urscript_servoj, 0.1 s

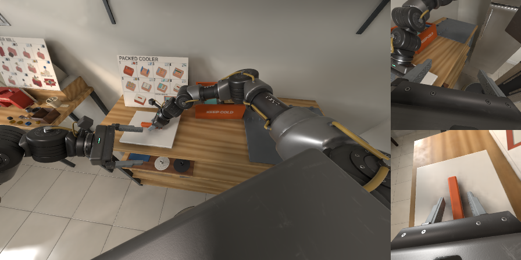R joints 79 20 -103 83 -27 -9 -93, 644 2 42, 37 60 -71, 85 -53 0, 53. L joints 51 37 -39 126 -67 13 -117, 400 50 225, -14 -89 -43, -97 21 -13, 110. Torso joints 751. Base. Camera 118 -30 600, 56 -25 -79, -41 -91 0
servoj([1.3741, 0.3516, -1.7926, 1.4412, -0.4655, -0.1545, -1.6273]) # right
rq_move(131) # right
servoj([0.8939, 0.6451, -0.6730, 2.1953, -1.1671, 0.2326, -2.0459]) # left
rq_move(0) # left
set_torso([0.751])
set_base([0.000, 0.000, 0.0000])

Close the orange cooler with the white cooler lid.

servoj([1.3699, 0.3477, -1.7938, 1.4359, -0.4609, -0.1569, -1.6308]) # right
set_base([0.000, 0.000, -0.0003])
